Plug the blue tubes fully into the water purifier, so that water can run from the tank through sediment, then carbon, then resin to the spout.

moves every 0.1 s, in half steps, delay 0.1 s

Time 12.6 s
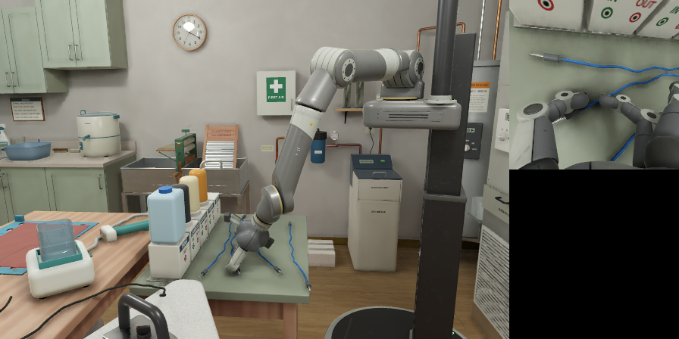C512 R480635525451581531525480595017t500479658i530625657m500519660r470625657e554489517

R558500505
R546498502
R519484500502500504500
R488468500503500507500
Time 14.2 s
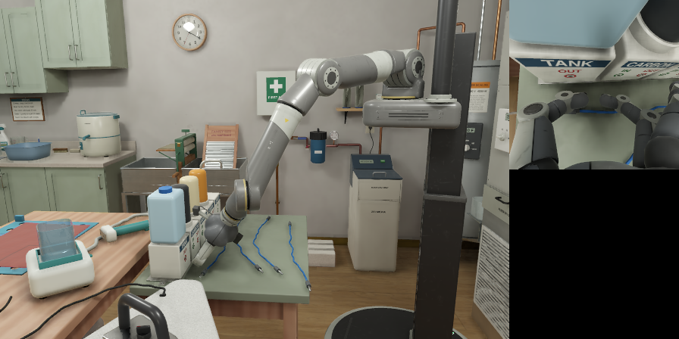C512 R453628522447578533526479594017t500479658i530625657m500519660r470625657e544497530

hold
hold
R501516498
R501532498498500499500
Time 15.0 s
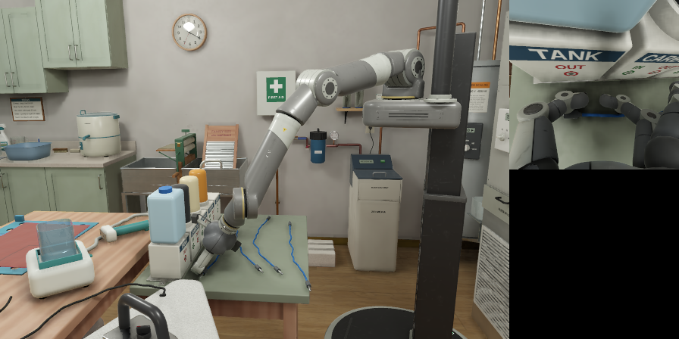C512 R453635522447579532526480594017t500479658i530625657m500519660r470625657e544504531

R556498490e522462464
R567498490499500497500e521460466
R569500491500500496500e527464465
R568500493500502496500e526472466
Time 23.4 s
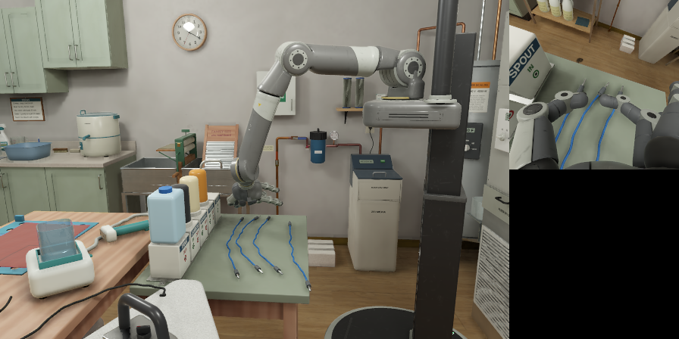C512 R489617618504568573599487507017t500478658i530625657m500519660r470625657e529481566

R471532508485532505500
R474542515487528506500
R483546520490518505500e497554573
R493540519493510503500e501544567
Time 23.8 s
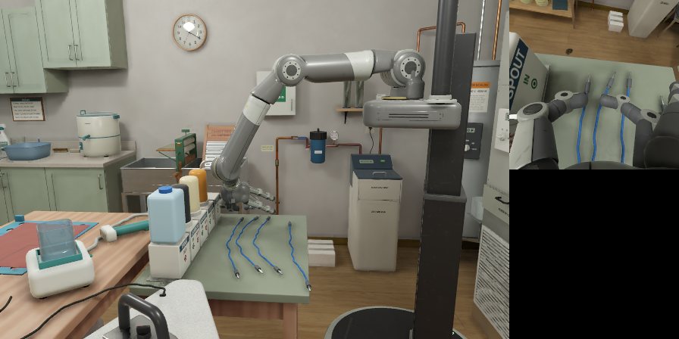C512 R483624619519576562598489484017t500478658i530625657m500519660r470625657e527491578

R496522514
hold
hold
hold
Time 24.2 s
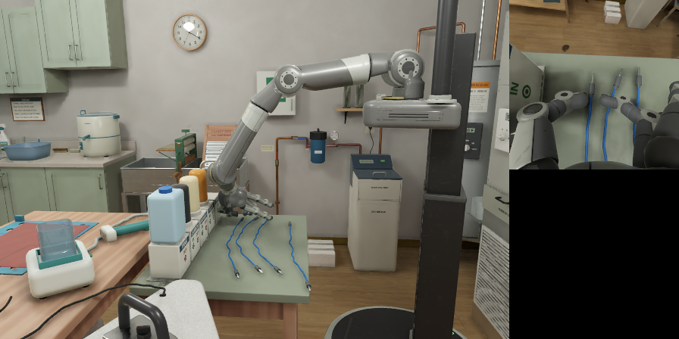C512 R482630622521578559597490480017t500478658i530625657m500519660r470625657e527498587

R505508510496494502500
R508516517493490503500
R507524516493492503500
R502526508496496502500
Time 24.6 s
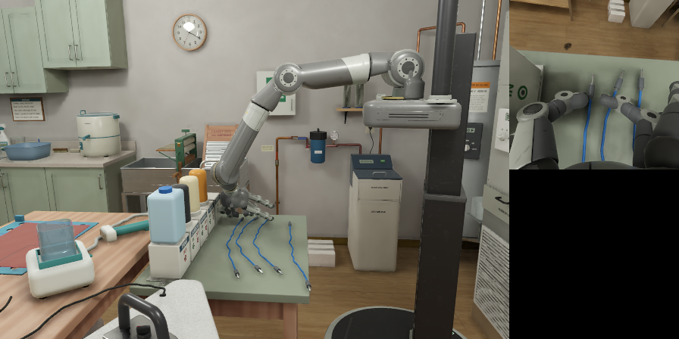C512 R483632623517580558598490484017t500478658i530625657m500519660r470625657e527496589

R501522503
R500514500500498500500
hold
hold
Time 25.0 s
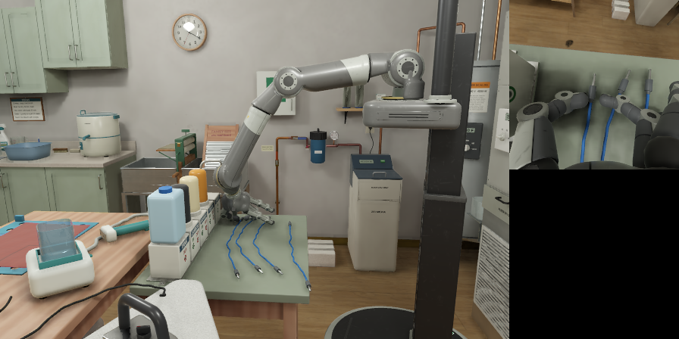C512 R483636625515581557599491486017t500478658i530625657m500519660r470625657e528499590

Rt500504500m500496500
Rt500505500m500495500
Rm500495500
Rt500504501m500495500
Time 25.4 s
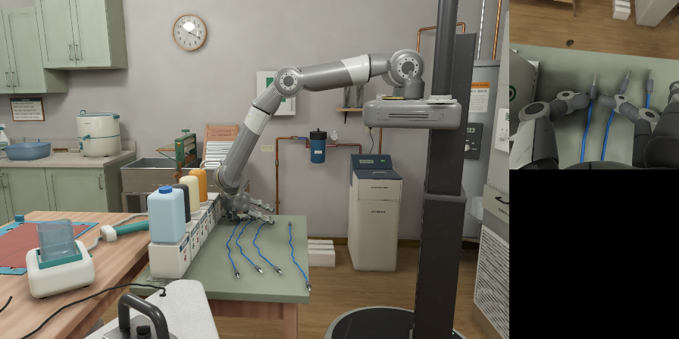C512 R483637625515581557599491487011t500482657i530625657m500515660r470625656e528499590

Rt500503501m500495500
Rt500498501m500495500
Rt500501499i500498502m500495497r500498502
Rt500501498i500496504r500496504
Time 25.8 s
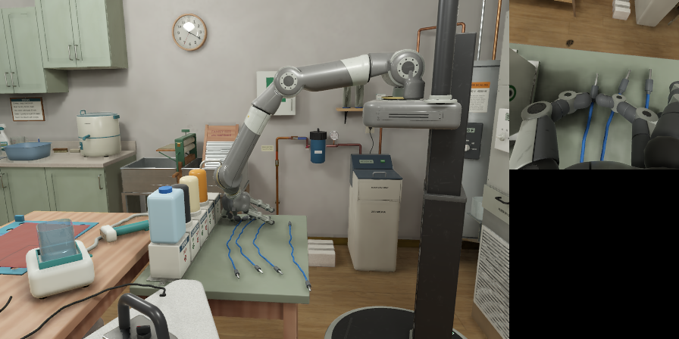C512 R483636624515581557599491487006t500483658i530624657m500512661r470625657e528499589

Rt500504498i500495504m500494496r500495504
Ri500494505m500495497r500493506
hold
Ri500497503
Ri500497502m500494497r500493506
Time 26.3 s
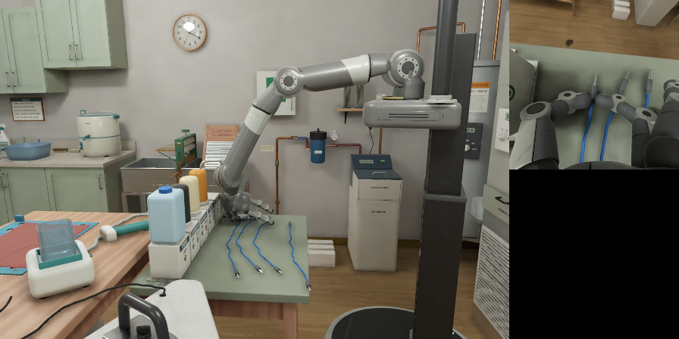C512 R483636624516581557599490487006t500483657i530618662m500512660r470623659e528499590

R499500502
R502490501
R504476498503496502500i500498501r500495504
R509458489509488501500t500504498i500498502r500497503
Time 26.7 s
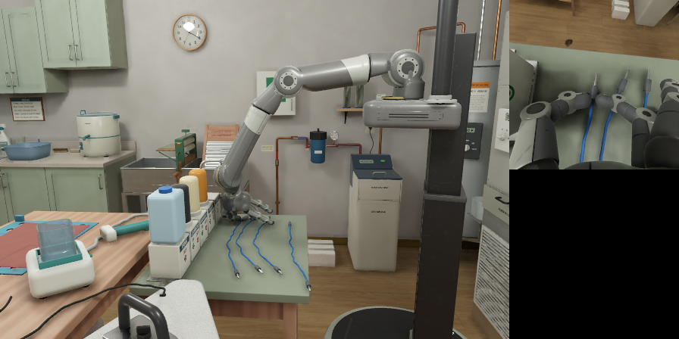C512 R483636624516581557599490486006t500483658i530615664m500512660r470620661e528498590

R518448478514480500500t500505498i500496503m500493496r500497502
R523452474517472499500i500494504m500492496r500495504
R525466471517470499500i500494504m500491495
R525476468517468499500t500506497i500493504m500491495r500495503
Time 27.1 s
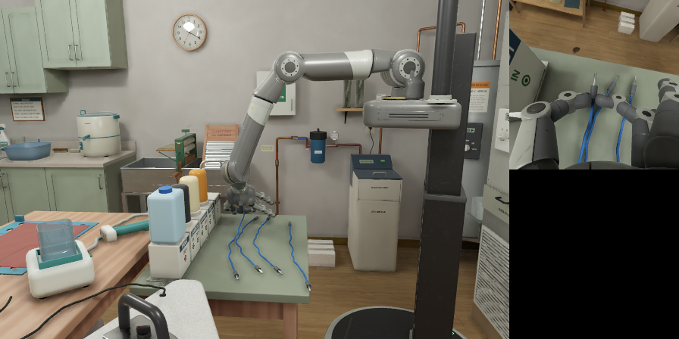C512 R487625620504574567600491504006t500483658i530610668m500512660r470614666e527484576

R525482468516468501500t500507496i500493504m500490495r500497502
R525484468515468502500i500492504r500497502
R523488470515468502500i500492504r500493504
R520490472512468503500i500493504r500494504
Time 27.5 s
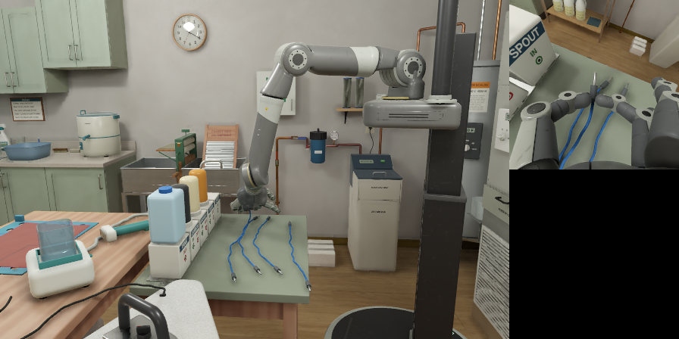C512 R492621614488567573596490525005t500483658i530603672m500512660r470610668e530481562

R515492472511466502500i500495503r500494503
R512494472510466504500i500496502r500495503
R511496471508466503500
R507496474506464501500r500496502
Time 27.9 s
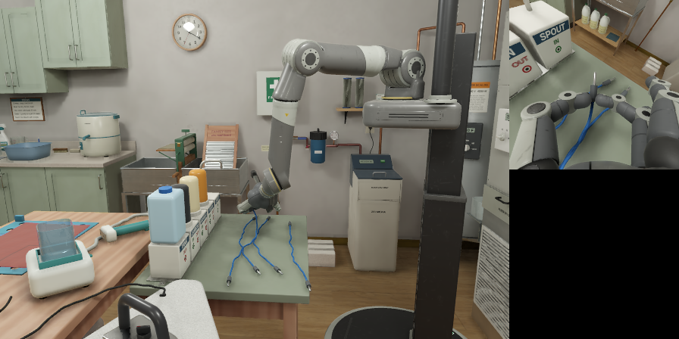C512 R495619607467560573587489548005t500483658i530596676m500512660r470603673e535481546

R503496476503464502500
R500500477502464501500
R495502478500464500500r500498501
R493504477498466499500t500508495m500489494r500498501
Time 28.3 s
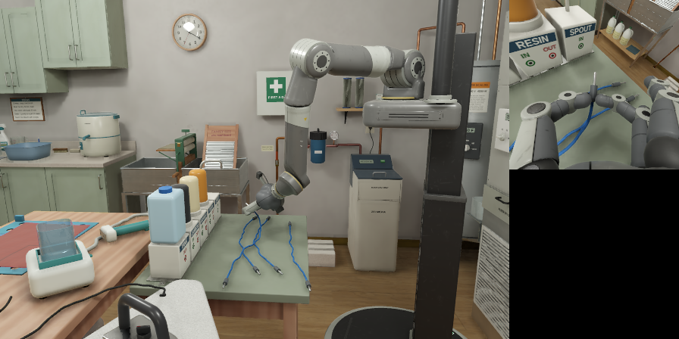C512 R495618601447558563571488570005t500483658i530595676m500512660r470599675e540483536

R489504476498464499500t500507496m500490495
R485504479498464496500
R484506481498464496500t500508495m500488493r500499500
R478508482499464494500t500510494m500486492
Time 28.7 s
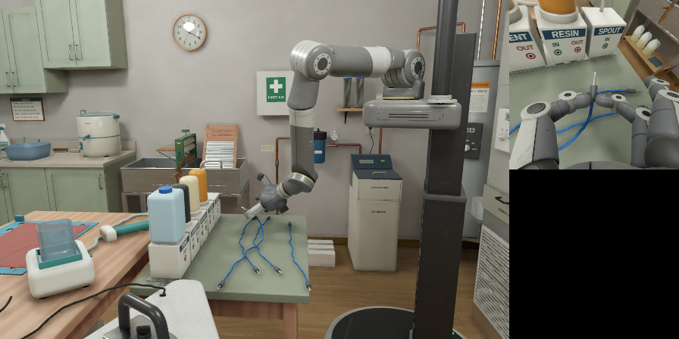C512 R492619596434559546549488586005t500483658i530595676m500512660r470597676e539483536

R471512482497464493500t500511493m500484490r500499500
R457518482496466491500t500512493m500482489r500498500
R447522486497468489500t500513491m500480487
R443524493497476489500t500514491m500479487
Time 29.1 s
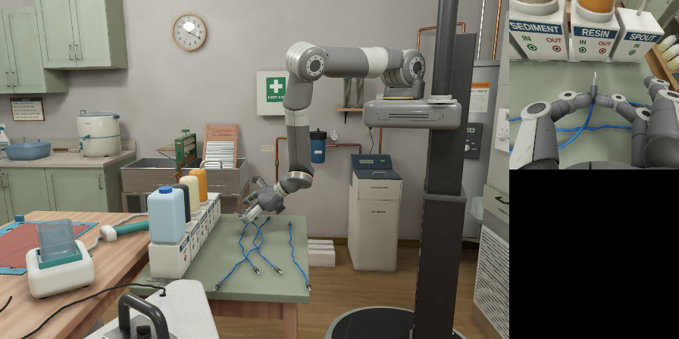C512 R485622591427564526523488596005t500483658i530595676m500512660r470595676e536484543

R448524500497488489500
R468514502499496494500
hold
R500498500t500513492i500499500m500481488r500500501
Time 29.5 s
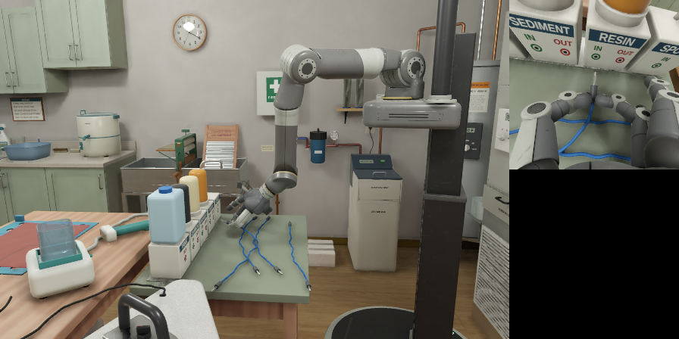C512 R474627590429569517511488599005t500484658i530595676m500512661r470594676e533486550

Rt500509494i500498501m500486492r500498501
Rt500507496m500490495
R497500501r500499500
R486500500499502497500i500501500r500501500
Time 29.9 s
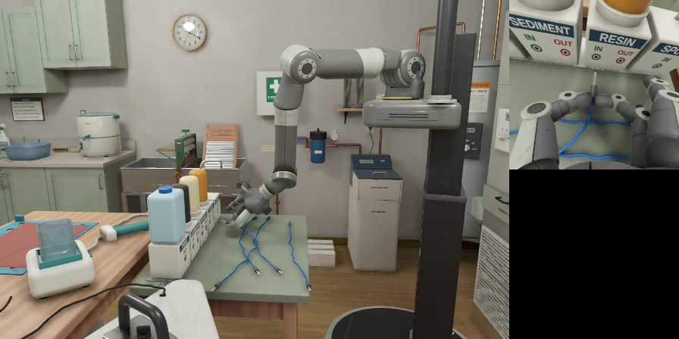C512 R474627590429569516511488599005t500484658i530593677m500512661r470592677e533485551

R475500503500504493500e500494500
R469500504498504492500t500508495m500489494r500501500e500494500
R470500503500504493500e497496508
R477500502500502496500t500507495m500490494e497498508
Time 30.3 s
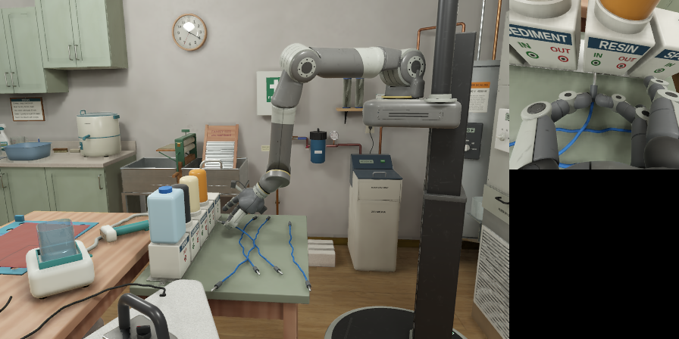C512 R469627590432572517513488598005t500484658i530594677m500512661r470594677e533484551

R485498502e499498506
R489500503e499506502
R490504501e499506502
R491504499e499506502
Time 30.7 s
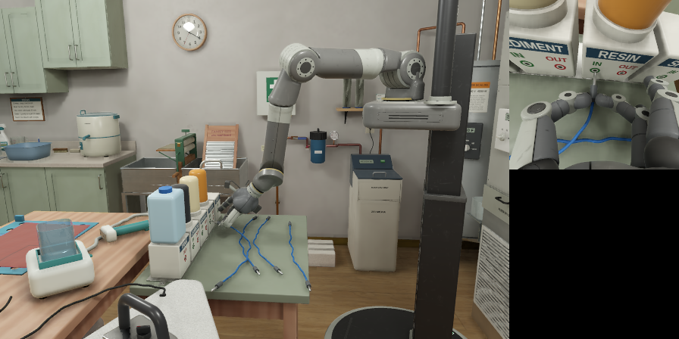C512 R465628591434573518514488598005t500484658i530594677m500512661r470594677e532485552

R494504501498502499500
R494494501494504494500
R497488501490506489500
R496486502489508488500t500508495m500489494
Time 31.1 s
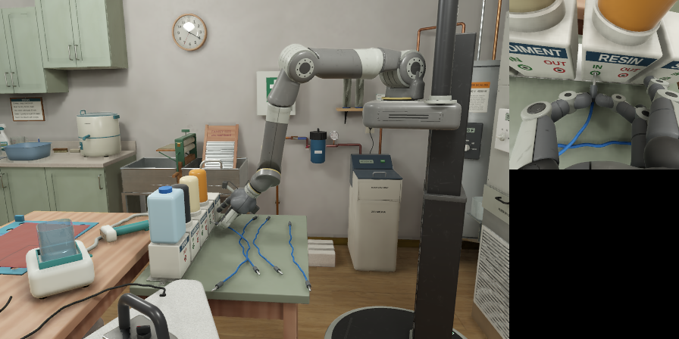C512 R464628591436575517515490598005t500484658i530594677m500512661r470594677e531482556

R493486503490506489500r500501500
R491490504491504492500t500509494m500487492
R490496505494502494500t500510493m500485491
Rt500511493m500483490
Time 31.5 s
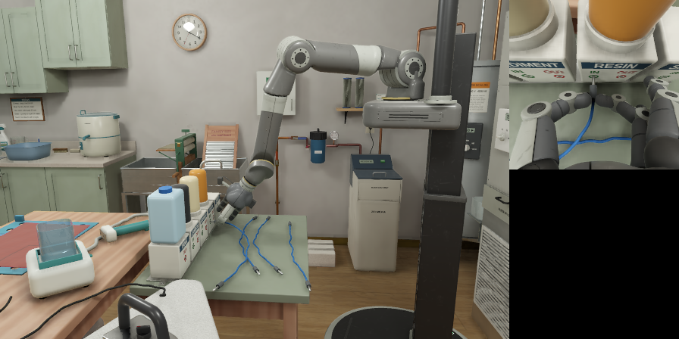C512 R463626591442580515519496598005t500484658i530594677m500512661r470595677e530477562

Rt500513492m500480488
Rt500514491m500478486
hold
Rt500510494m500484491
Rt500503499m500495498
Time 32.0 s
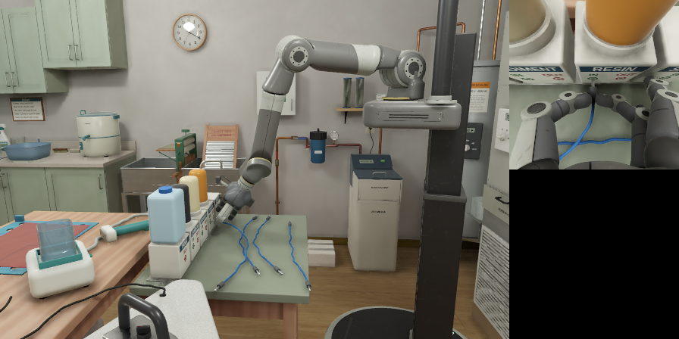C512 R462625592443581514519497598005t500484658i530594677m500512661r470595677e530476563

Rt500499500m500501500
Rt500497500m500503500
Rt500496500m500504500
Rt500495500i500502499m500506500r500502499
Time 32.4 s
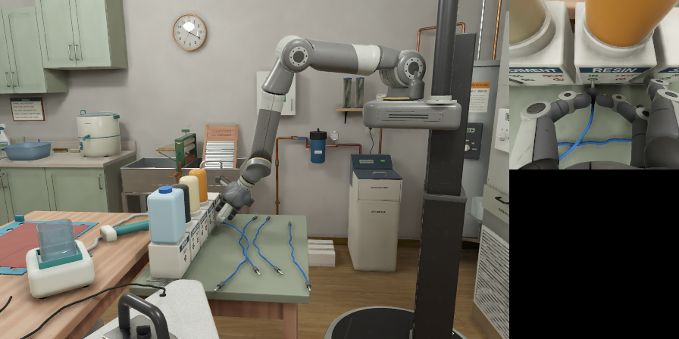C512 R462625592443581514519496598009t500482658i530594677m500514661r470595677e530477563

Rt500494500i500515492m500507500r500515491
Rt500497500m500505499r500521487
Ri500525484r500520487
Ri500516489r500514490
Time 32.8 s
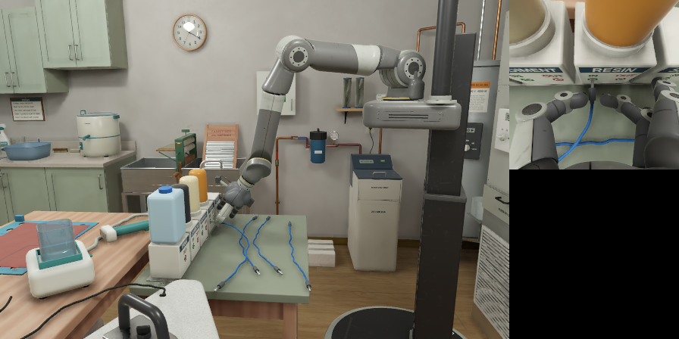C512 R462625592443581514519496598019t500477658i530607670m500520661r470610668e530477563

R500502500500500504500i500513490r500510493
R504504498500498514500i500506494r500507494
R508506498503498525500i500504496r500505496
R508510498503498533500e503550473
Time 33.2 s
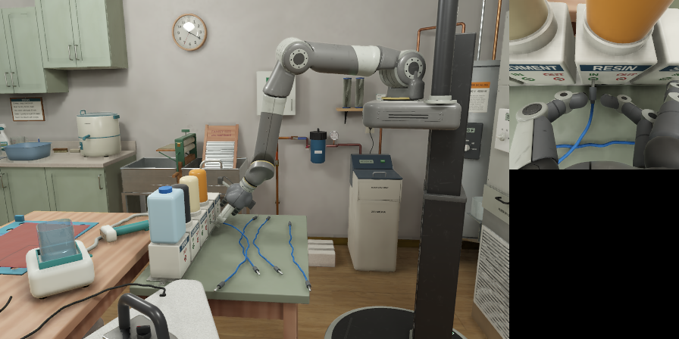C512 R462626591437577514519497598020t500477658i530622659m500521660r470623659e530478563

R507514500503496530500r500504496
R504510500503498518500
R502504501
Rr500503497
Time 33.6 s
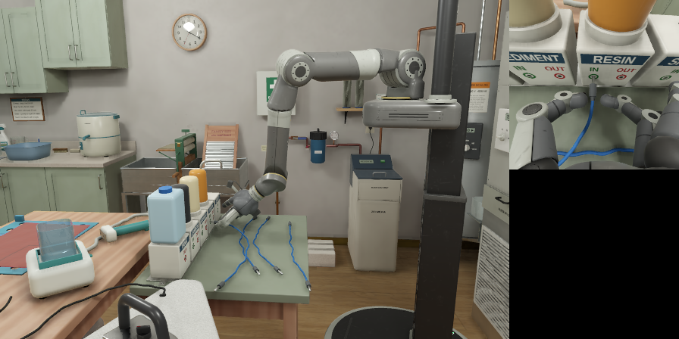C512 R463628591425565514517498598020t500477658i530624657m500521660r470622660e530488559

Rr500503497
Rt500505500m500495500
hold
Rt500505500m500495500
Rt500504500m500495500
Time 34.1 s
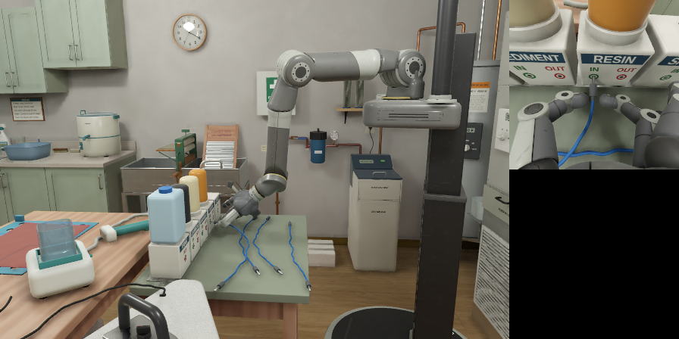C512 R463628591425564515518498598014t500480658i530624657m500518660r470621660e530488559

Rt500503500m500495500
Rt500498500m500495500
Rm500495500
Rt500503498i500500501m500495497r500503497
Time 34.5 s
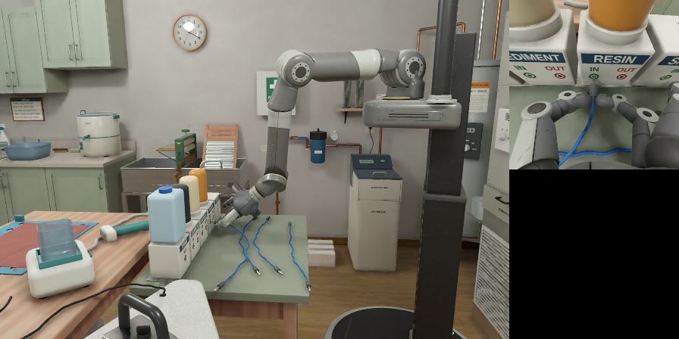C512 R463628591425564515518498598007t500483658i530624657m500513661r470621660e530488559

R497500501500502500500i500497503m500497497r500502499
R492496502500510500500t500505498i500495505m500496497r500501499
R486494503500518500500i500494505r500500499
R482494503500522500500i500496503r500498502
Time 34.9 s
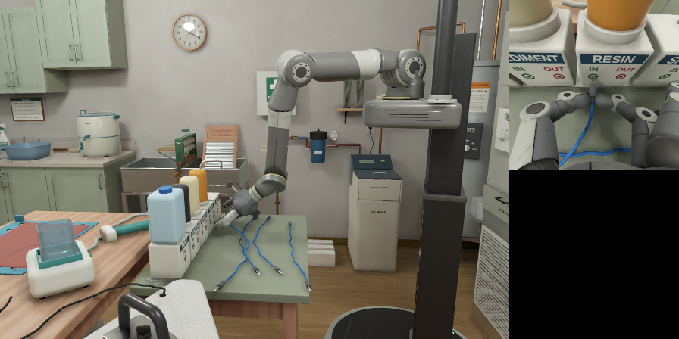C512 R463628592426565517521498598006t500482658i530622659m500512660r470621660e530488558

R479498503500520500500i500499501r500496503e510508466
R479500503500514500500i500498501r500496503e507510474
R479498503500510500500r500499500
R474498505i500499501
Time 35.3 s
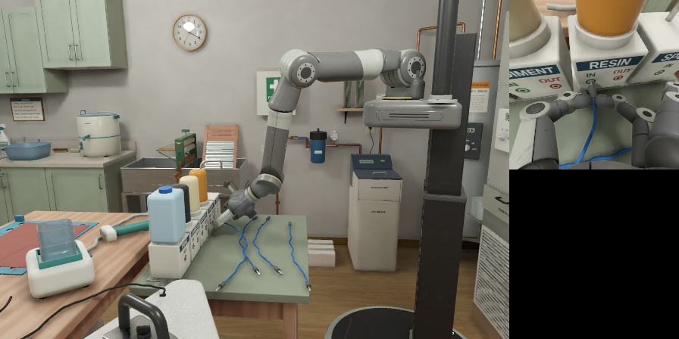C512 R461627592429565526534499594007t500482658i530619662m500513659r470616665e532489552

R469498504i500499500
R466498505
R468498506
R476498504
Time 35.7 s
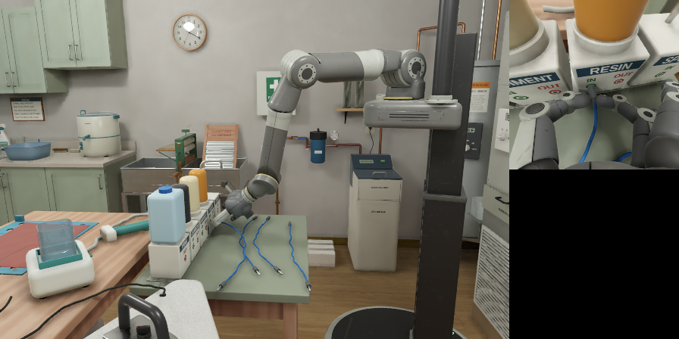C512 R458627592429565528536498593008t500482658i530615664m500513658r470614666e533489551

hold
hold
R492498502i500501500r500506495
R507496500501500503500t500503499i500503498m500497501r500507494
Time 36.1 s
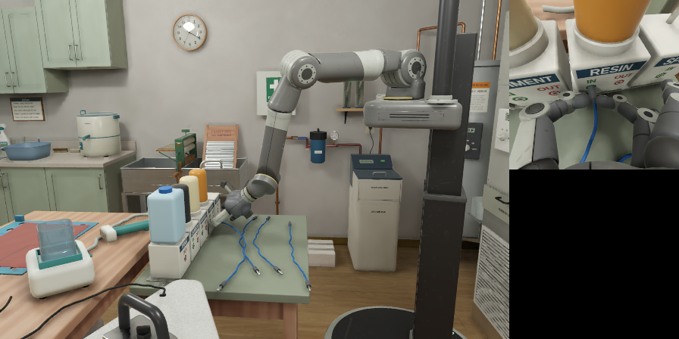C512 R458627592429565528536498593008t500481658i530615664m500513658r470614666e532489552

R513492499t500500499i500506496m500503502r500508494
R517486496502498501500t500497499i500508494m500507501r500508493
R529470483505494503500r500508493
R543458465507488507500r500508493
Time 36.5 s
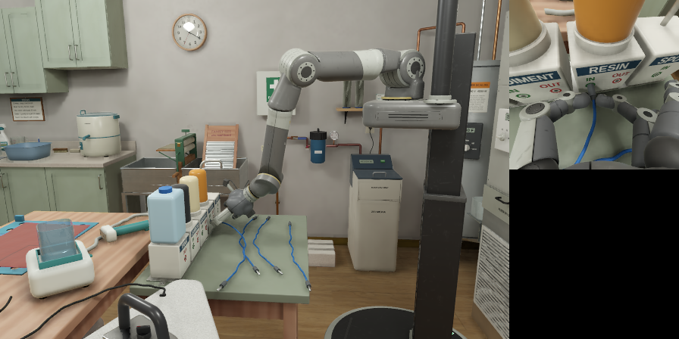C512 R460625592428564528535498594010t500481658i530622660m500514660r470618663e533487551

R548458442508478510500r500508493e520474456
R551468426506470509500r500505496e522482453
R545478417505466508500
R538486413503464507500
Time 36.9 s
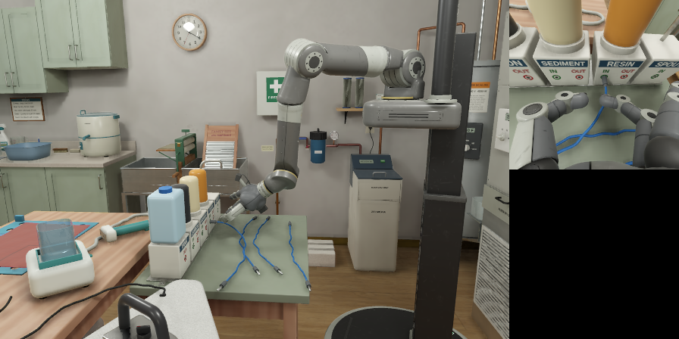C512 R470617580421558519520495598017t500479657i530625657m500519660r470625657e537481542

R533494412502462504500
R531496413501462503500e514502478
R526498413500462500500e514502478
R519498413502464497500e513494480
